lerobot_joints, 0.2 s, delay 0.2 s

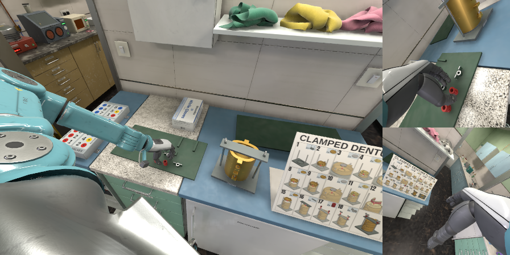R joints 68 108 -16 111 111 -98 15, 251 -468 548, 0 0 -100, 100 1 0, 96, tips 15 -12 123, 21 106 124, 4 106 125. L joints 59 85 -108 112 8 -20 77, 333 409 44, 0 0 -100, -99 17 0, 33, tips 15 -23 125, 24 -70 125, 6 -71 126. Torso joints 489. Base. Head 40 44. Camera 85 53 640, 55 46 -70, 64 -77 0
{"right_j1.pos": 68.5, "right_j2.pos": 108.3, "right_j3.pos": -15.6, "right_j4.pos": 110.8, "right_j5.pos": 110.8, "right_j6.pos": -98.2, "right_j7.pos": 14.8, "right_grip.pos": 100, "right_thumb_x.pos": 15.0, "right_thumb_y.pos": -12.0, "right_thumb_z.pos": 123.1, "right_index_x.pos": 21.2, "right_index_y.pos": 105.6, "right_index_z.pos": 124.2, "right_middle_x.pos": 4.0, "right_middle_y.pos": 106.3, "right_middle_z.pos": 125.3, "left_j1.pos": 59.1, "left_j2.pos": 85.1, "left_j3.pos": -108.3, "left_j4.pos": 111.5, "left_j5.pos": 8.0, "left_j6.pos": -20.5, "left_j7.pos": 76.5, "left_grip.pos": 34, "left_thumb_x.pos": 15.0, "left_thumb_y.pos": -22.8, "left_thumb_z.pos": 124.5, "left_index_x.pos": 23.7, "left_index_y.pos": -70.5, "left_index_z.pos": 125.1, "left_middle_x.pos": 6.4, "left_middle_y.pos": -71.2, "left_middle_z.pos": 125.5, "t1.pos": 489.1, "forward.pos": 0.0, "left.pos": 0.0, "turn_left.pos": 0.0, "pan.pos": 40.1, "tilt.pos": 44.1}

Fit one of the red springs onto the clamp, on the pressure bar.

{"right_j1.pos": 68.5, "right_j2.pos": 108.3, "right_j3.pos": -15.6, "right_j4.pos": 110.8, "right_j5.pos": 110.8, "right_j6.pos": -98.2, "right_j7.pos": 14.8, "right_grip.pos": 100, "right_thumb_x.pos": 15.0, "right_thumb_y.pos": -12.0, "right_thumb_z.pos": 123.1, "right_index_x.pos": 21.2, "right_index_y.pos": 105.6, "right_index_z.pos": 124.3, "right_middle_x.pos": 4.0, "right_middle_y.pos": 106.3, "right_middle_z.pos": 125.3, "left_j1.pos": 56.1, "left_j2.pos": 82.8, "left_j3.pos": -107.4, "left_j4.pos": 108.8, "left_j5.pos": 2.1, "left_j6.pos": -19.8, "left_j7.pos": 82.5, "left_grip.pos": 34, "left_thumb_x.pos": 14.8, "left_thumb_y.pos": -23.1, "left_thumb_z.pos": 123.8, "left_index_x.pos": 23.6, "left_index_y.pos": -71.0, "left_index_z.pos": 125.1, "left_middle_x.pos": 6.2, "left_middle_y.pos": -71.4, "left_middle_z.pos": 124.8, "t1.pos": 489.1, "forward.pos": 0.1, "left.pos": 0.0, "turn_left.pos": 0.0, "pan.pos": 40.0, "tilt.pos": 44.1}
